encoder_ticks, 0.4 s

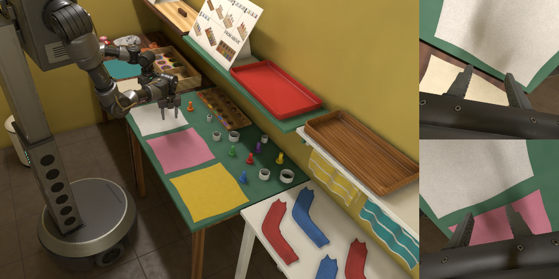R joints 12 -1 -6 79 -20 -91 -40, 478 -193 89, 0 -1 -100, 91 -42 0, 55. L joints 26 -7 -24 56 -34 -81 -27, 512 53 87, 0 0 -100, -99 -10 0, 55. Torso joints 945. Base. Camera -294 -1364 1155, 51 56 -66, 77 -64 5
2182,2035,1982,2943,1824,1016,1595,55,2348,1973,1779,2684,1666,1123,1743,55,945,0,0,2048

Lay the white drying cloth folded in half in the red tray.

2186,2032,1935,2916,1786,1045,1557,52,2377,1976,1738,2630,1618,1170,1661,52,945,0,0,2048
